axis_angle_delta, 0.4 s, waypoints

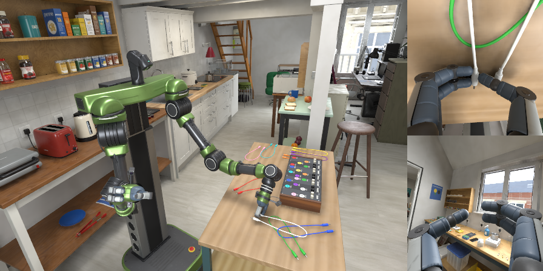R 502 -470 450, 69 -52 51, -68 -70 22, 21, tips 0 -19 129, 12 18 131, -12 18 131. L 641 142 1, -13 -5 -99, 8 -100 4, 8, tips 0 13 129, 12 -12 130, -12 -12 131. Base. Camera 1047 -788 877, -57 72 -39, 79 61 -5

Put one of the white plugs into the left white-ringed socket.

right position: 0.1 0.0 0.0; rotation: -0.81 0.54 -0.23 0.4; gripper: 2.1; thumb: 0.0 -0.1 0.0; index: 0.0 0.0 0.0; middle: 0.0 0.0 0.0
left position: 0.0 0.0 -0.2; rotation: -0.34 0.10 0.93 0.6; gripper: 0.0; thumb: 0.0 -1.1 -0.7; index: 0.0 0.8 -0.3; middle: 0.0 0.9 -0.4
base: 0.0 0.0 0.0
